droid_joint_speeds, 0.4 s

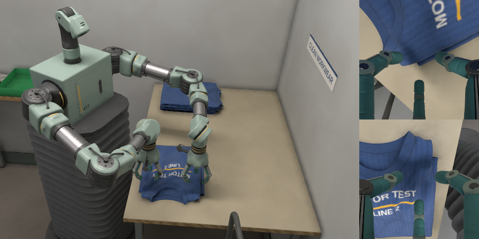R joints 77 16 -95 114 -139 106 69, 381 -13 889, 0 0 -100, -100 7 0, 56, tips 0 -36 147, 31 18 147, -31 18 147. L joints 84 17 -100 77 114 -92 24, 559 74 890, 0 0 -100, -44 90 0, 56, tips 0 36 147, 31 -18 146, -31 -18 147. Torso joints 408. Base. Camera 974 -894 1936, -38 72 -58, 87 49 4

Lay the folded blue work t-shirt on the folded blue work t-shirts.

[-0.04, 0.00, -0.03, -0.04, -0.04, -0.04, -0.01, 0.61, 0.000, 0.000, 0.000, 0.000, 0.000, 0.000, 0.000, 0.000, 0.000, -0.05, 0.00, 0.00, -0.01, -0.05, 0.04, -0.02, 0.61, 0.000, 0.000, 0.000, 0.000, 0.000, 0.000, 0.000, 0.000, 0.000, 0.000, 0.000, 0.000, 0.000]
